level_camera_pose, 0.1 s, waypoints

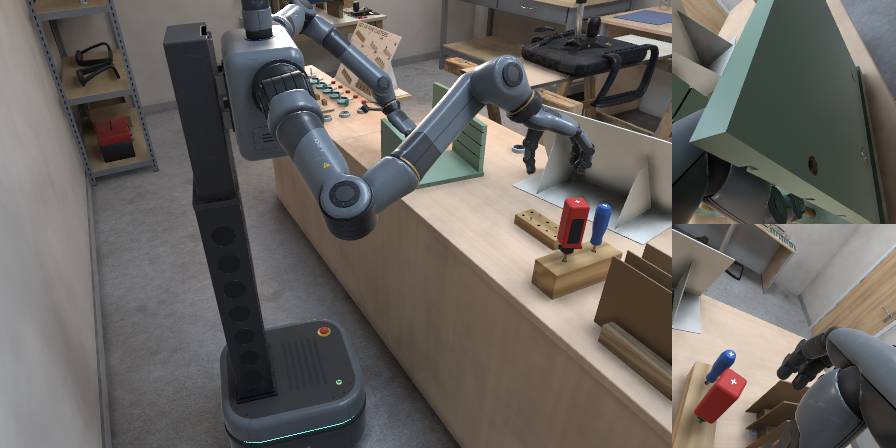R 399 476 925, 13 99 0, 99 -13 -5, 67, tips 17 5 124, 27 88 125, 6 88 124, -16 89 121. L 181 756 1625, 0 100 1, -72 0 70, 18, tips 17 -29 123, 25 -64 125, 6 -64 124, -13 -40 67. Base. Camera 814, -3 54 84, 100 6 0
R600619481513599500599487495067t500500500i500500500m500500500r500500500 L545689656500600501428500570018t500500500i500500500m500500500r500500500 B500500500

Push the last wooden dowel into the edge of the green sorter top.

L545689656500600500429500570019t500501500i500501500r500499500
